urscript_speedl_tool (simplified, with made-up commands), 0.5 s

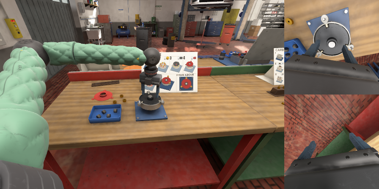R 786 280 140, 0 100 0, -86 0 51, 110. L 44 383 609, 0 100 0, 92 0 -40, 73. Head 31 32. Camera 503, 0 54 84, 100 1 0

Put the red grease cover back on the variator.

right: speedl(in_tool([0.000, 0.000, 0.000, 0.00, 0.00, 0.00]), a=5)
right: rq_move(0)
left: speedl(in_tool([0.009, -0.146, -0.045, 0.00, 0.00, 0.00]), a=5)
left: rq_move(87)
set_head([0.00, 0.00])
